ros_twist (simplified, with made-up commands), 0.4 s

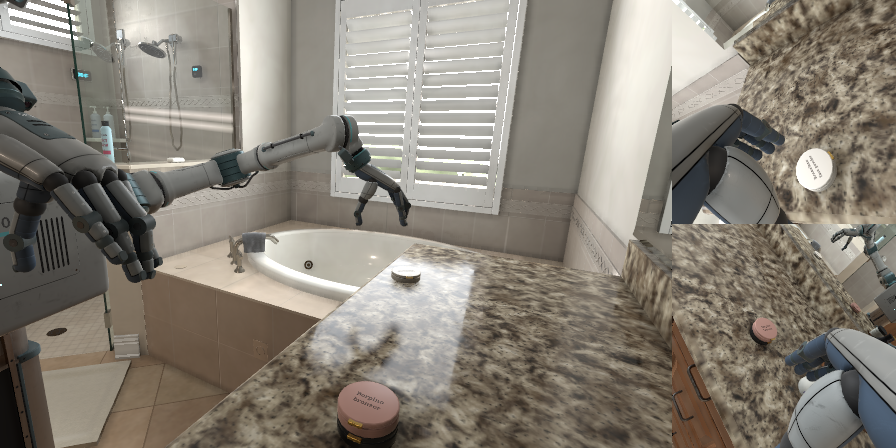R 436 -129 208, 0 0 -100, 94 34 0, 93, tips 15 -10 122, 21 103 119, 4 105 123, -13 105 119, -28 101 98. L 588 452 143, 0 0 -100, -93 -36 0, 89, tips 15 5 122, 21 -99 121, 4 -100 123, -13 -101 119, -28 -98 100. Camera 749 -350 321, -31 92 -23, 94 33 3

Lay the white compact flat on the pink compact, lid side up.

right_twist: {linear: {x: 0.000, y: -0.001, z: 0.001}, angular: {x: 0.00, y: 0.00, z: 0.00}}
right_gripper: {position: 0.093}
right_thumb: {thumb_x: 0.000, thumb_y: 0.000, thumb_z: 0.000}
right_index: {index_x: 0.000, index_y: 0.000, index_z: 0.000}
right_middle: {middle_x: 0.000, middle_y: 0.000, middle_z: 0.000}
right_ring: {ring_x: 0.000, ring_y: 0.000, ring_z: 0.000}
right_little: {little_x: 0.000, little_y: 0.000, little_z: 0.000}
left_twist: {linear: {x: 0.113, y: 0.054, z: -0.150}, angular: {x: -0.02, y: 0.00, z: 0.01}}
left_gripper: {position: 0.089}
left_thumb: {thumb_x: 0.000, thumb_y: 0.000, thumb_z: 0.000}
left_index: {index_x: 0.000, index_y: 0.000, index_z: 0.000}
left_middle: {middle_x: 0.000, middle_y: 0.000, middle_z: 0.000}
left_ring: {ring_x: 0.000, ring_y: 0.000, ring_z: 0.000}
left_little: {little_x: 0.000, little_y: 0.000, little_z: 0.000}
